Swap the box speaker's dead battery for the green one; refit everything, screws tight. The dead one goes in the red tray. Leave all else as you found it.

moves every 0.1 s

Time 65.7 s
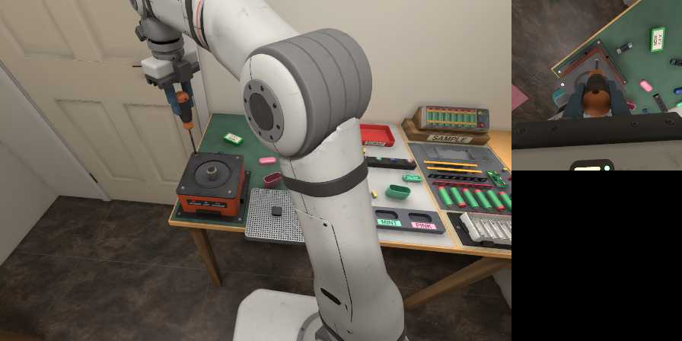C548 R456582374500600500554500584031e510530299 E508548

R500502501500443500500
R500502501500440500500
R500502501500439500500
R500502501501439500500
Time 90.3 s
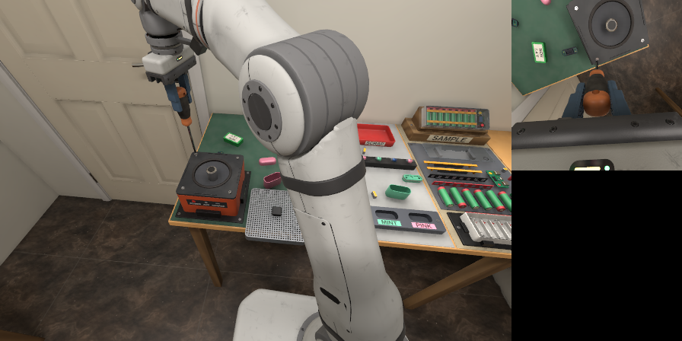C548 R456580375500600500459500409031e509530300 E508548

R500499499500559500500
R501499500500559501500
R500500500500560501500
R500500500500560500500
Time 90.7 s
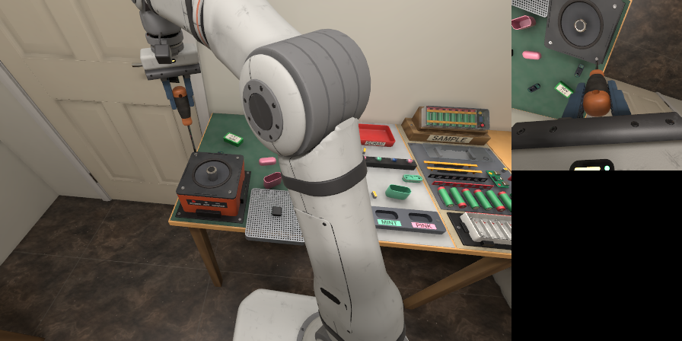C548 R456580375500600500405500470031e510530300 E508548

R500500500500560500500
R500500499500560500500
R501499499500560500500
R500499499500560500500
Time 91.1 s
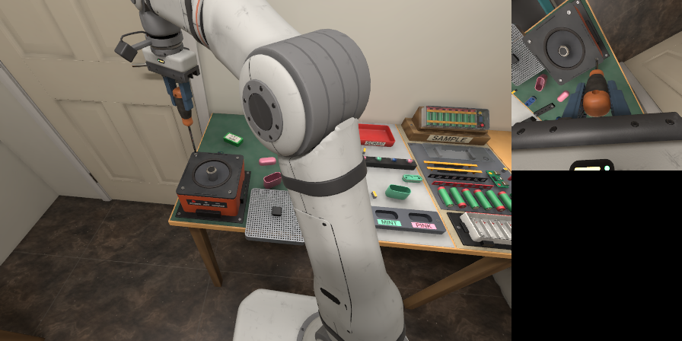C548 R456580375500600500415500553031e509530300 E508548

R500500500500560500500
R500500500500560501500
R500499500500560500500
R500499499500560500500
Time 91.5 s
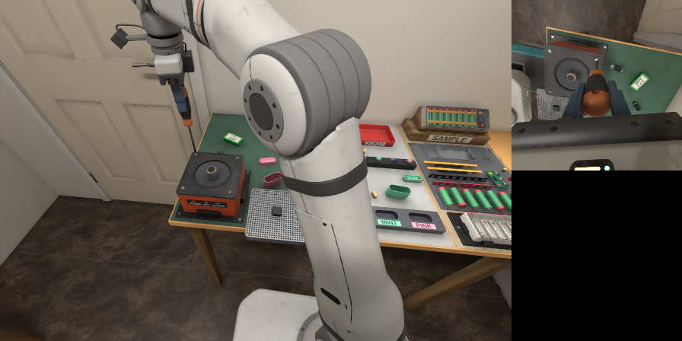C548 R456580375500600500495500600031e509530300 E508548

R500500499500559500500
R500500500500555500500
R500504500500536500500
R500508500500511500500
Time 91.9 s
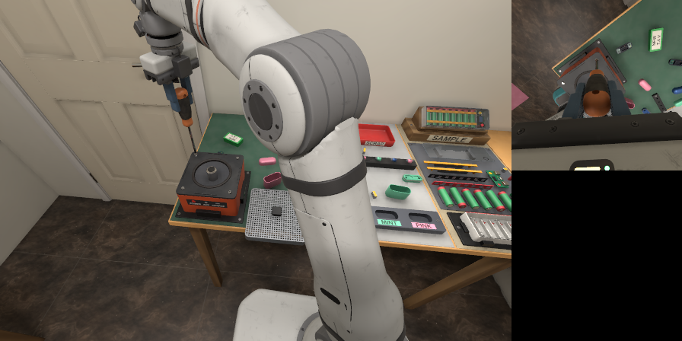C548 R456580374500600500563500578031e510530299 E508548

R500506500500480500500
R500503500500456500500
R500503501500444500500
R500503501500441500500
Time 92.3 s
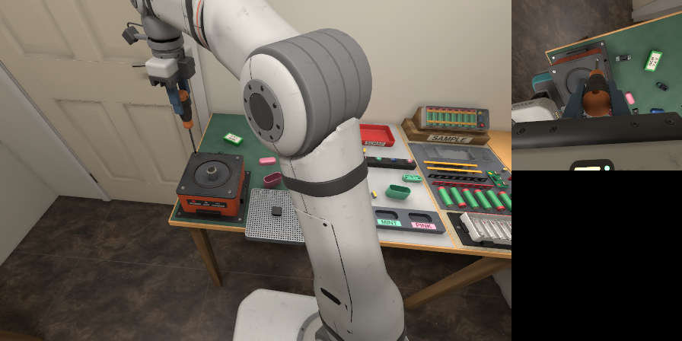C548 R456581374500600500529500596031e510530299 E508548

R500503501500441500500
R500503501501441500500
R500503501501441500500
R500503501501441500500
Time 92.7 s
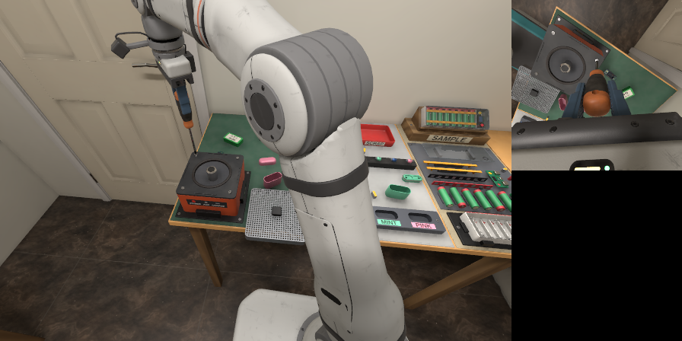C548 R456581374500600500441500580031e510530300 E508548

R499503502500441499500
R499503501501441500500
R499503501501441500500
R500503501501441500500
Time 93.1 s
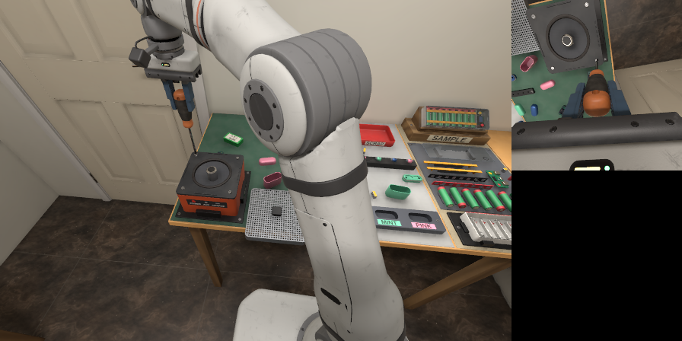C548 R456581374500600500402500521031e510530299 E508548

R499503502500441500500
R499503502500441500500
R499503501501441500500
R499503500501441500500
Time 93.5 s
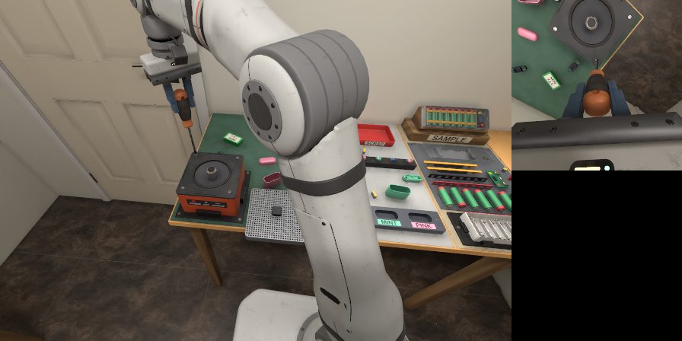C548 R456581375500600499418500442031e509530300 E508548

R499503501500441501500
R499503501500441500500
R499503501500441500500
R499503500500441501500
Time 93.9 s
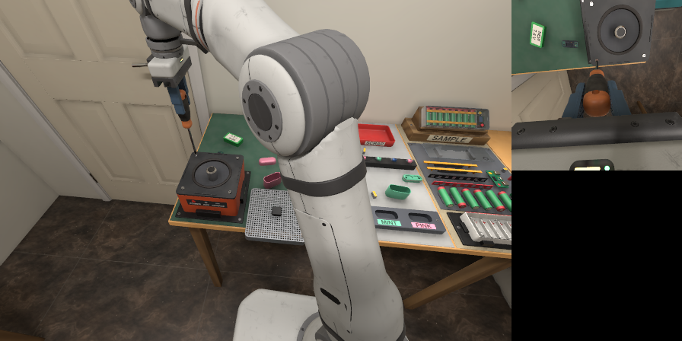C548 R456581374501600500487500401031e509530300 E508548

R499503500500441501500
R499503500500441500500
R499503500500441500500
R500503500500441500500
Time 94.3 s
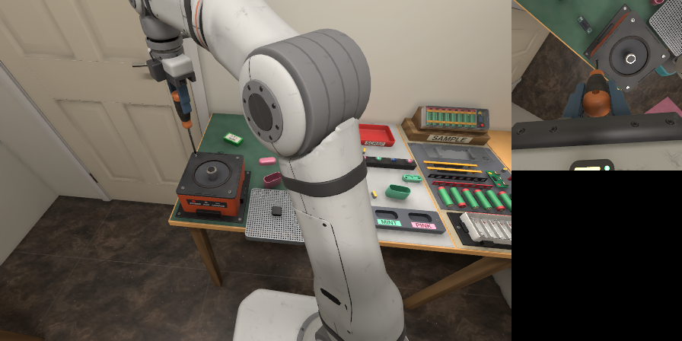C548 R456581374500600501565500424031e509530299 E508548

R500503500500441500500
R500503500500441500500
R500503501499441500500
R500503501499445500500
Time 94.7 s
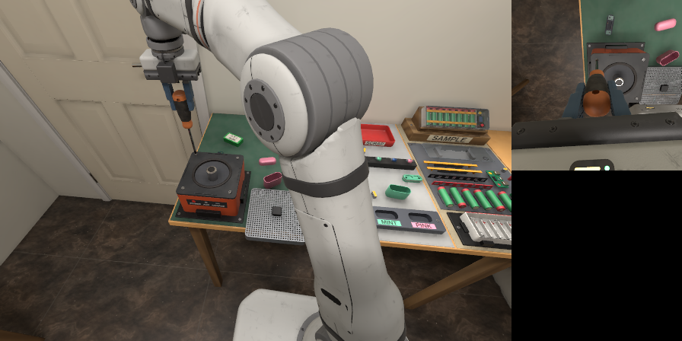C548 R456581374500600500600500506031e510530299 E508548

R500503500500464500500
hold
hold
hold
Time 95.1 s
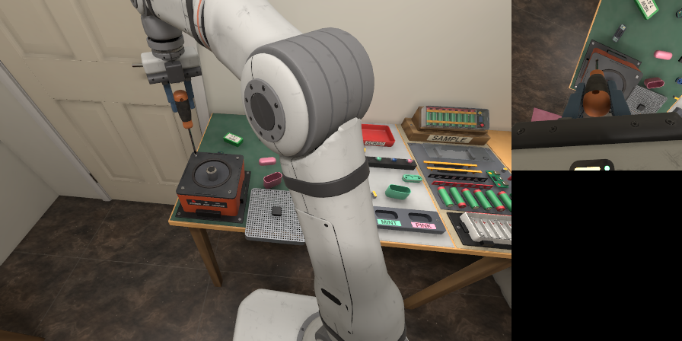C548 R456581374499600500593500536031e510530299 E508548

R499498501
R500493500
R500491500
R500492499500503500500
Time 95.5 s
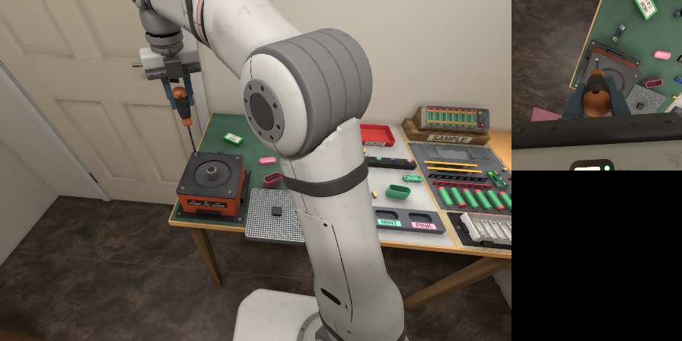C548 R456579374500600500593500537031e510530299 E508548

R500495500500524500500
R499496499500546500500
R500497497500557500500
R499499495500559500500
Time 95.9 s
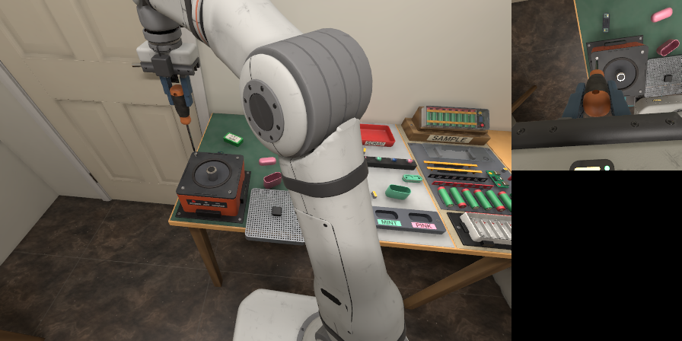C548 R456578374500600500597500474031e510530299 E508548

R499500492500560500500
R499499489500561500500
R500499486500561500500
R500500485499560500500
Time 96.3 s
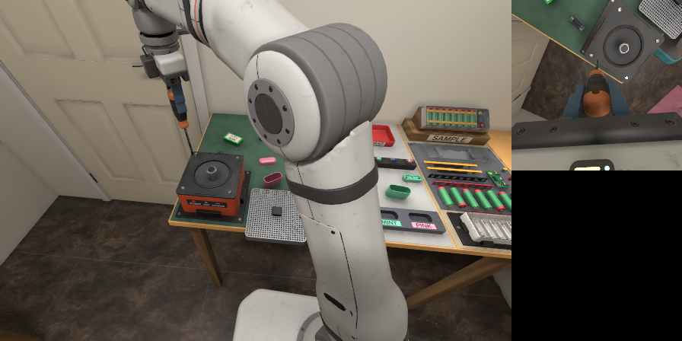C548 R455578369500600501543500409031e511528296 E508548

R499500484499560500500
R499499483500561500500
R499499481500561500500
R499499480500560500500
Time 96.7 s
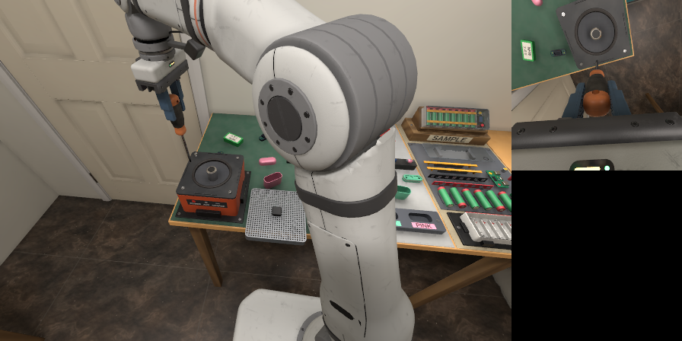C548 R455578363500600500469500405031e513525291 E508548

R499500480500560500500
R499500480500560500500
R500499480500561501500
R499499481500561501500
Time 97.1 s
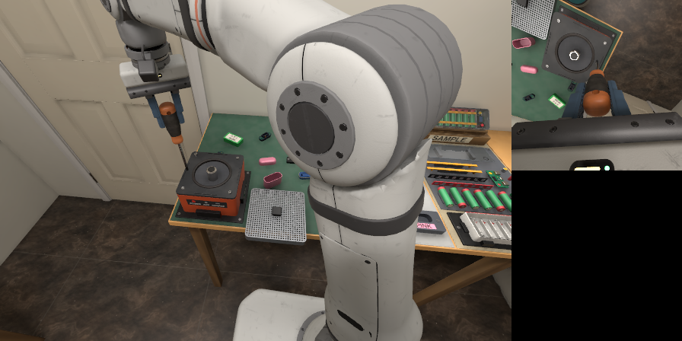C548 R454578353500600501404500472031e516523285 E508548

R499499482499561500500
R499500483499560500500
R499500484500560500500
R499499485500560500500
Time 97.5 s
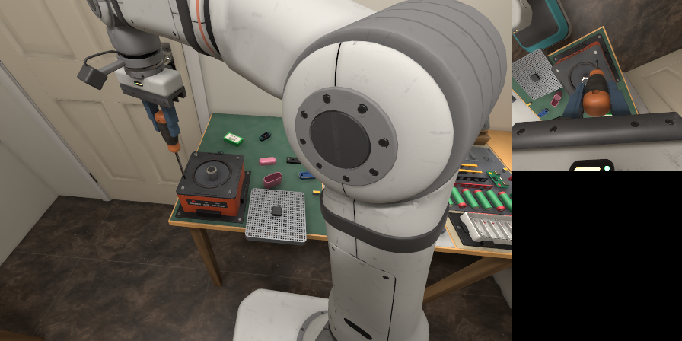C548 R454578346500600500416500555031e518521281 E508548

R500499488500561500500
R500500491500561500500
R500501493500560500500
R499503495500560500500
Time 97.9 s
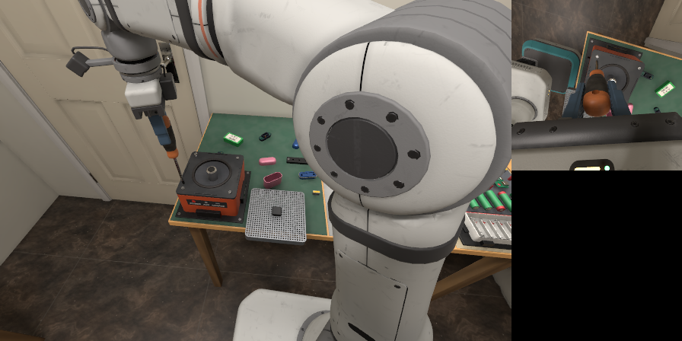C548 R453578343500600500487500599031e519520278 E508548

R499504498500561500500
R500504499500557500500
R501503500500536500500
R501501500501514500500
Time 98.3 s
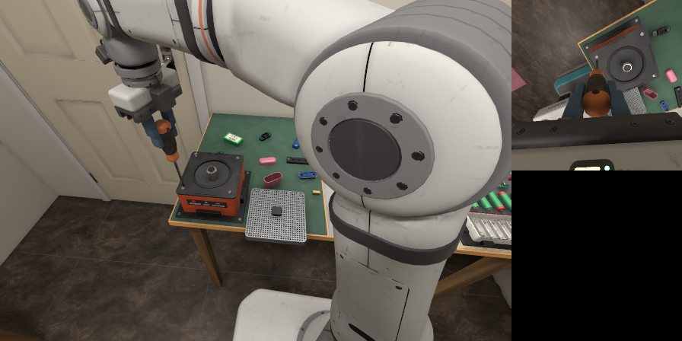C548 R453580342500600500548500588031e519520278 E508548

hold
R500499500500500500500
hold
R499500500
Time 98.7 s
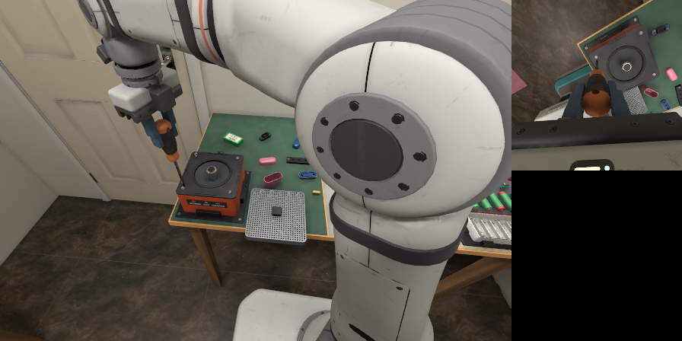C548 R453580342500600500550500586031e520520278 E508548

R497502501
R495504502
R496506502
R499505500
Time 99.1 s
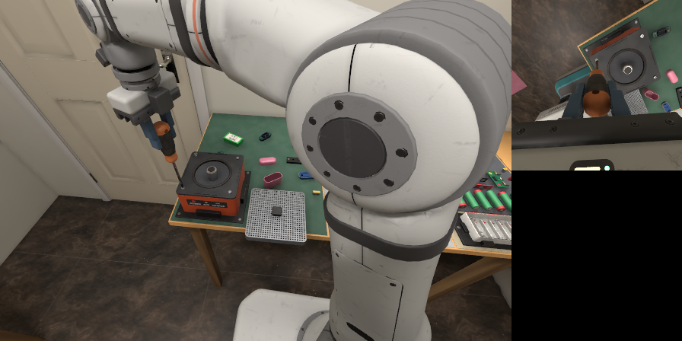C548 R452582343500600500550500587031e518520279 E508548

R500505499
R500504500500497501500
R500504500500477500500
R500504501500455500500
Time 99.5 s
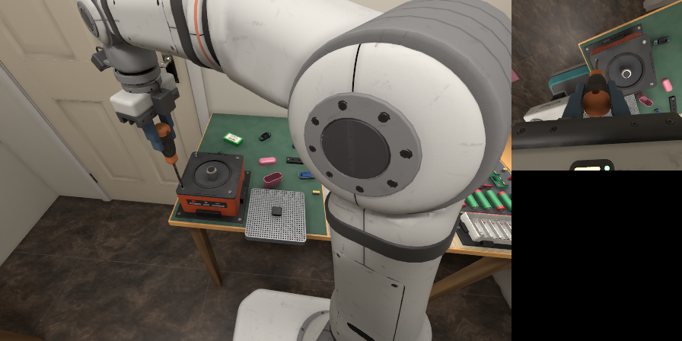C548 R452582343500600500531500595031e518520278 E508548

R500504501500442500500
R500504501500440500500
R500503501500440500500
R500503501500440500500
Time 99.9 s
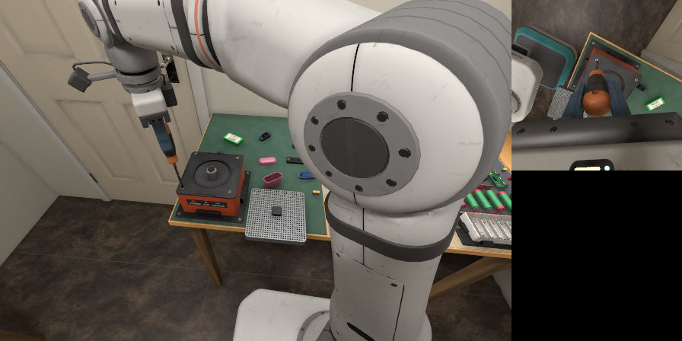C548 R452582343500600500459500591031e518520279 E508548

R500503501500439500500
R499503501501439500500
R499503501501440500500
R499503502500440500500
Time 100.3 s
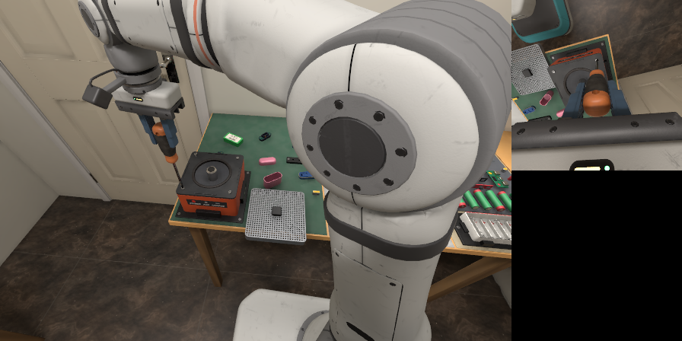C548 R452582343500600500404500528031e518520279 E508548

R499503502500440500500
R499503501501440500500
R499503500501439501500
R499503501501439501500
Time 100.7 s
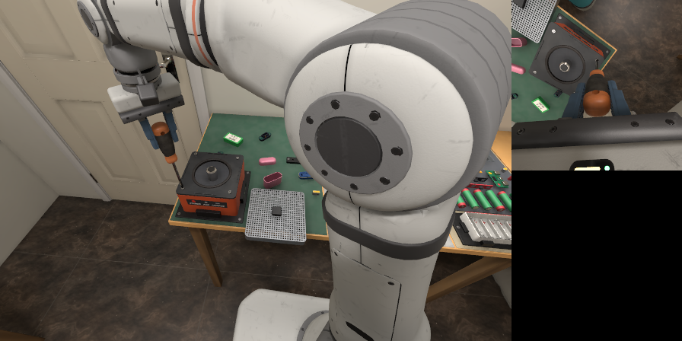C548 R452582343500600500422500437031e518520279 E508548

R499503501500440501500
R498503501500440501500
R498503500500440501500
R498503500500439501500
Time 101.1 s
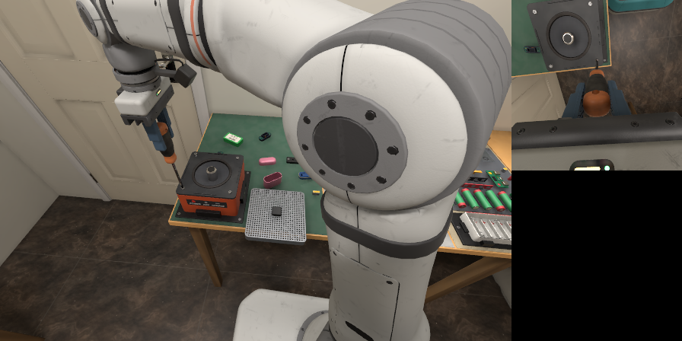C548 R452582343501600500496500400031e518521279 E508548

R499503500500439501500
R499503500500440501500
R499503499500440501500
R499503499500443501500
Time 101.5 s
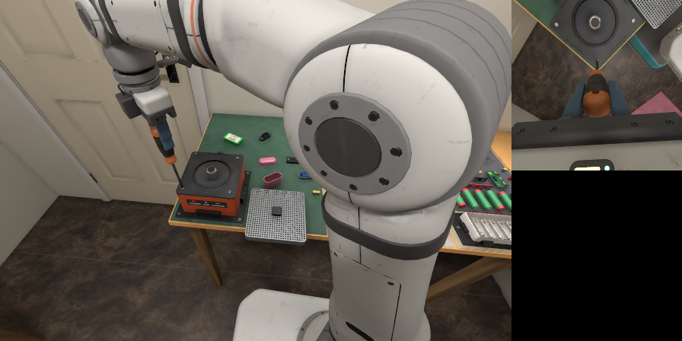C548 R452582343501600500565500424031e518521279 E508548

R499503500500463501500
R499503500
R499503500499497501500
hold
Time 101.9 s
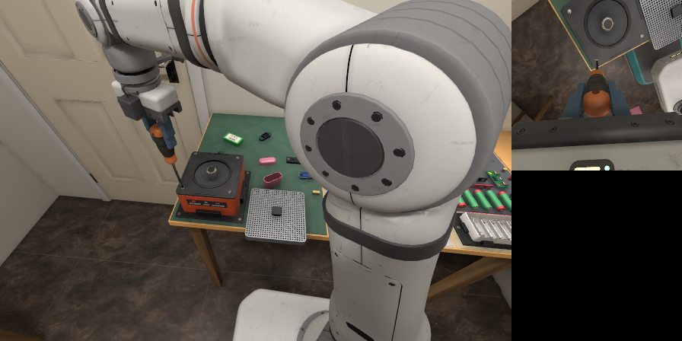C548 R452582343501600500586500449031e518520279 E508548

hold
R499498500
R499494500500504501500
R499494500500524501500
R500496499500546501500
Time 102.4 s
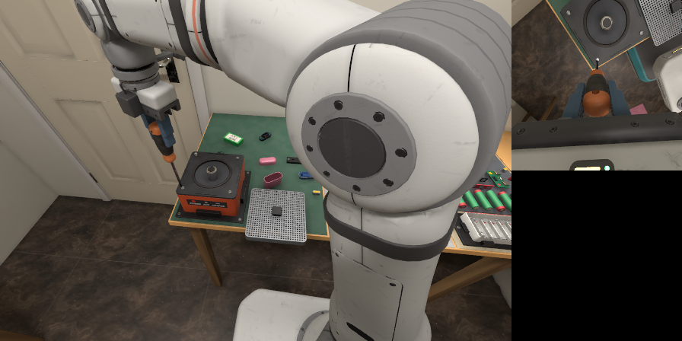C548 R452581343500600500579500439031e518520279 E508548

R500499500499557500500
R500500500499559500500
R500500501500560499500
R501500501500560499500
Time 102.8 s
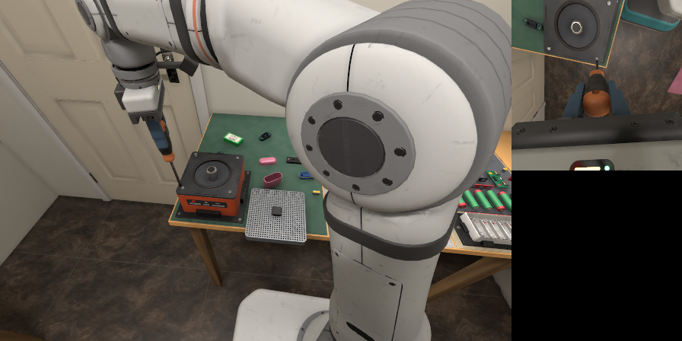C548 R452581343500600500508500400031e518520279 E508548

R501500500500560500500
R501499500500560501500
R500499500500560500500
R500500500500559500500
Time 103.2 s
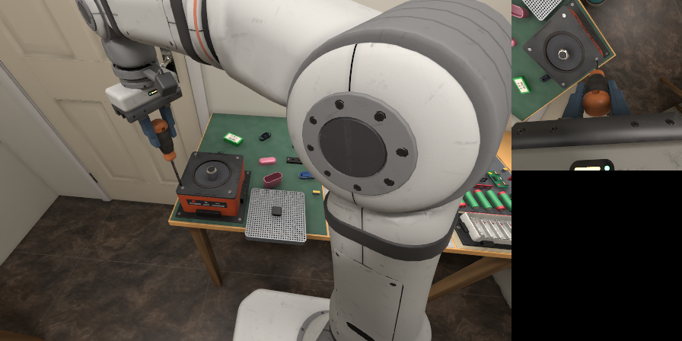C548 R452580344500600500430500429031e518520279 E508548

R500500500500559500500
R501499500500560500500
R501499500499560500500
R500500500500560500500
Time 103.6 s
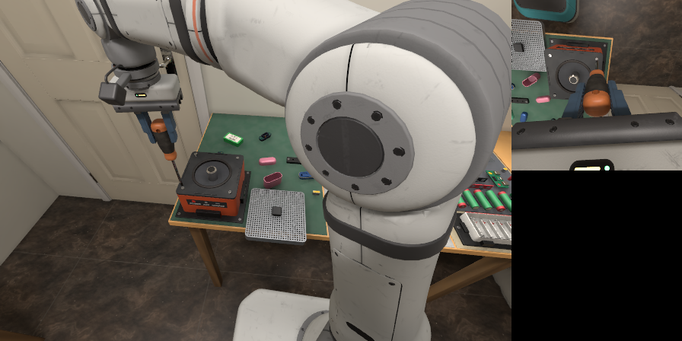C548 R452580343500600500400500506031e518520279 E508548

R500500499500560500500
R500500499500560500500
R500500500500560500500
R500499500500560500500
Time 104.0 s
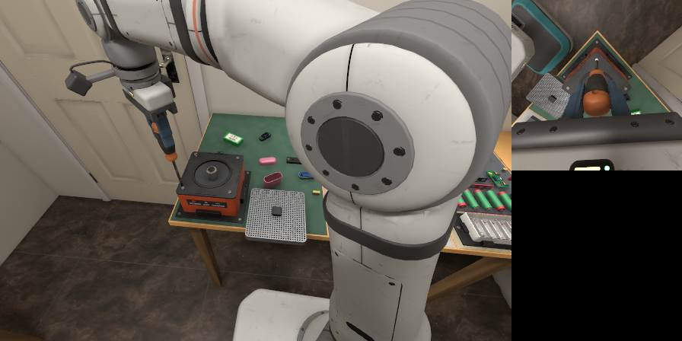C548 R452581343500600500440500580031e518520279 E508548

R500499499500560500500
R500499499500560500500
R500500500501560500500
R500501500501556500500
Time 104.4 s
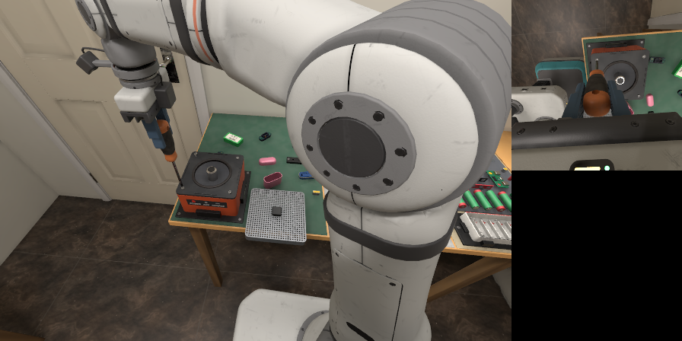C548 R452580343500600500510500599031e518520279 E508548

R500504499500536500500
R500507499500510500500
R500507500500478500500
R500503500500454500500
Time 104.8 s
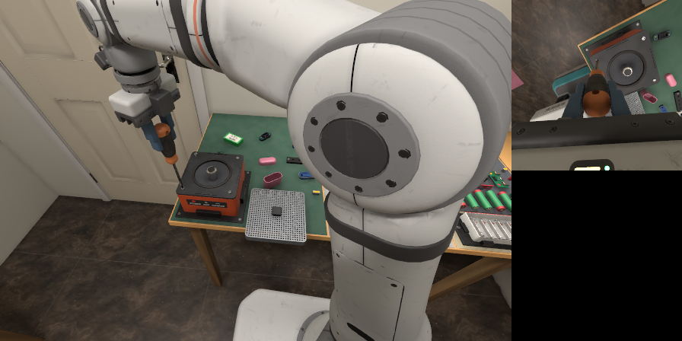C548 R452582343500600500546500589031e518520278 E508548

R500503501500443500500
R500503501500440500500
R500503501500439500500
R500503501500439500500
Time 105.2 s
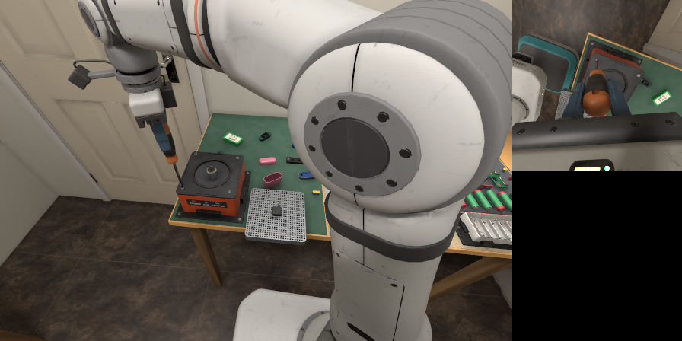C548 R452582343500600500459500591031e518520279 E508548

R499503502500439500500
R499503502500439500500
R499503501500439500500
R499503501501439501500
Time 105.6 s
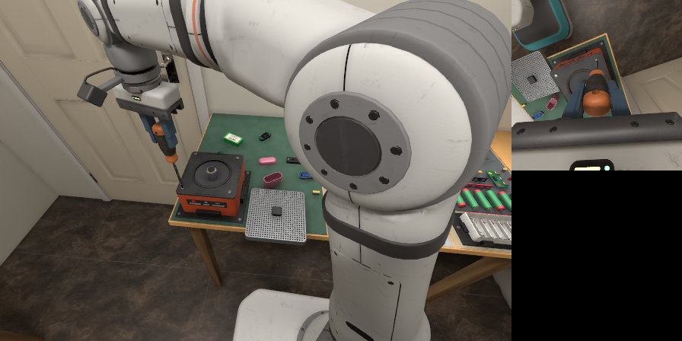C548 R452582343500600499404501528031e518520279 E508548

R499503501501439501500
R499503501500439501500
R499503501500439500500
R499503501501439501500
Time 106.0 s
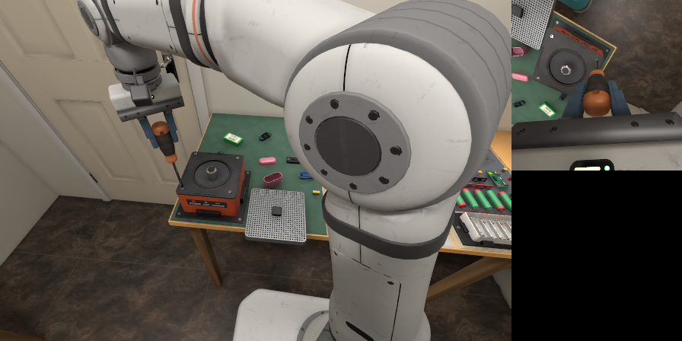C548 R452582343500600499416500446031e518521279 E508548

R499503500501439501500
R498503500500439501500
R498503500500439500500
R498503500500439501500
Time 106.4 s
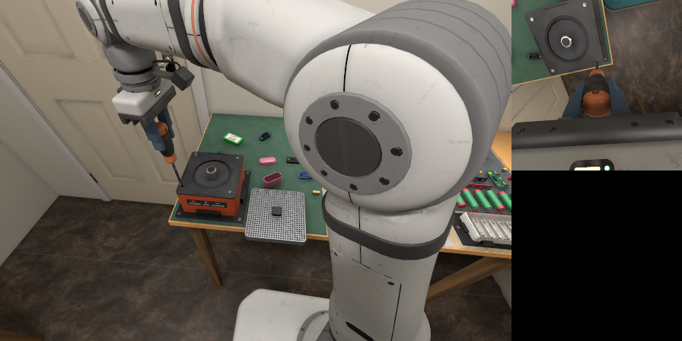C548 R452582343501600500475500403031e518521279 E508548

R499503500500439501500
R499503500500439501500
R499503500500439501500
R499503500500443501500
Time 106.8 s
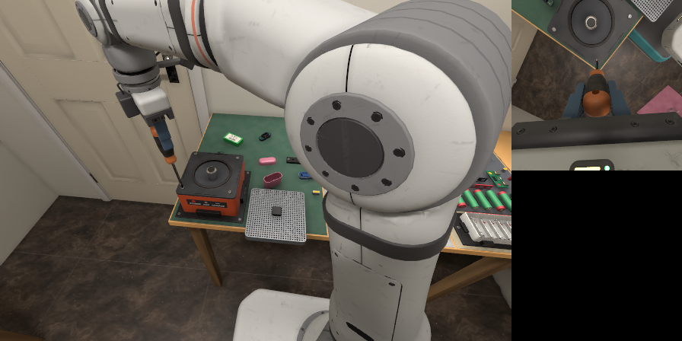C548 R452582343501600500557500418031e518520279 E508548

R499503500500463501500
hold
hold
R499503500499499500500
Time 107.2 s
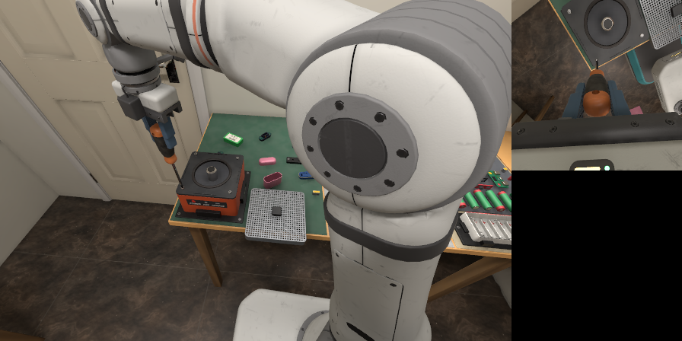C548 R452582343500600501586500449031e518520279 E508548

hold
hold
R499498500
R499494500500503501500
